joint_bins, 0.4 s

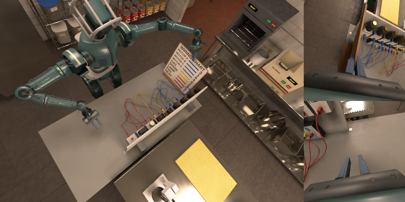R joints 94 95 -130 134 10 -41 79, 395 -359 120, 74 0 -68, 1 -100 0, 24. L joints 108 68 -92 57 108 -81 -16, 550 537 352, 46 -25 -85, -14 -97 21, 5. Torso joints 482. Base. Camera 716 -433 1267, -15 41 -90, 72 67 19

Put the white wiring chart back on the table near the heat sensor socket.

128 128 128 129 128 128 128 56 146 152 139 156 120 104 135 2 128 128 128 128
